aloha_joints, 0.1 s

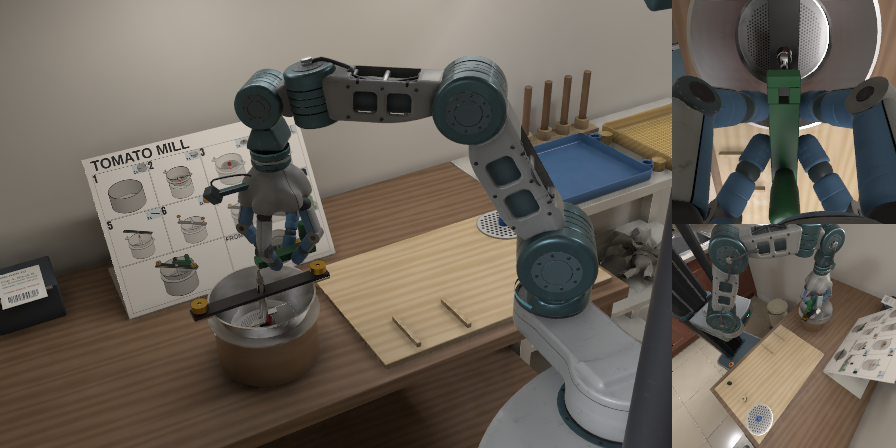R joints 20 -57 22 77 1 82 96, 551 193 191, 0 0 -100, 50 -87 0, 31, tips 0 -25 156, 25 0 156, 0 25 156, -25 0 156. Torso joints 557. Camera -303 773 861, 66 -54 -52, -66 -75 -6
[0.352, -0.997, 0.376, 1.344, 0.015, 1.424, 1.676, 0.20, 0.000, -0.025, 0.156, 0.025, 0.000, 0.156, 0.000, 0.025, 0.156, -0.025, 0.000, 0.156, 0.557]

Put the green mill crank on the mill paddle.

[0.340, -0.991, 0.387, 1.332, 0.027, 1.429, 1.670, 0.10, 0.000, -0.015, 0.151, 0.005, 0.000, 0.146, 0.000, 0.007, 0.147, -0.005, 0.000, 0.146, 0.557]
